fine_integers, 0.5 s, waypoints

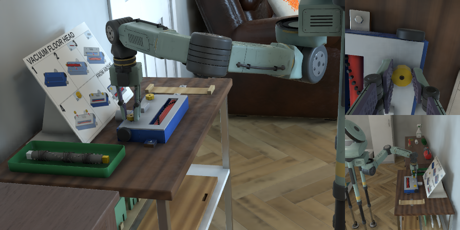R 704 78 71, 0 0 -100, 99 11 0, 25. Base. Camera 123 1524 696, 28 -88 -38, -96 -27 -8
70445,7823,7087,20918,23401,52,2499,0,0,0

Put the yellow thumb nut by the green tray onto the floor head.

70435,7831,6719,24195,20004,30,26,1,-13,1
